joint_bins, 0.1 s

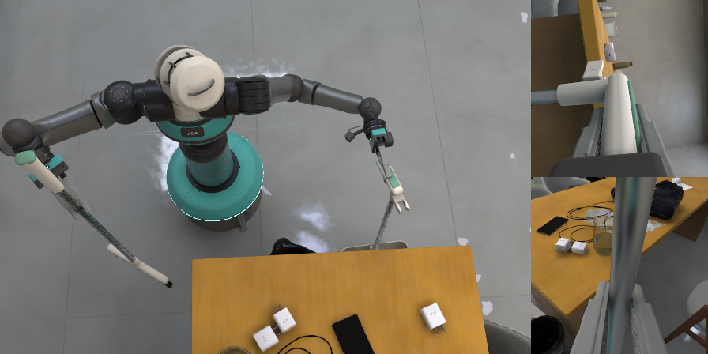R joints 90 69 -27 109 -76 86 11, 388 -224 1121, 71 53 -46, 60 -80 0, 18. L joints -34 18 75 104 119 -54 18, 223 556 806, 99 12 4, -4 -2 100, 26. Torso joints 25. Camera 850 248 2473, -36 -3 -93, 4 100 -4

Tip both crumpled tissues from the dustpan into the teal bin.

128 128 128 128 128 128 128 0 123 133 136 132 131 126 137 0 128
